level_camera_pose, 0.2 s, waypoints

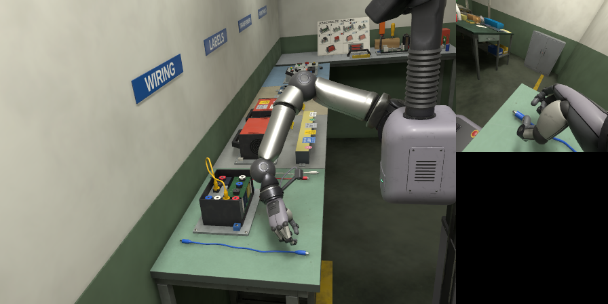R 105 629 825, 47 87 -13, -27 0 -96, 14, tips 14 21 90, 14 58 92, 5 37 62, -8 34 55. Base. Camera 1523, -5 40 91, 99 12 0
R526657456547587487473500404014t500500500i500500500m500500500r500500500 B500500500

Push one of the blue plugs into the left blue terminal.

R528664454551585484470500405013i500501500
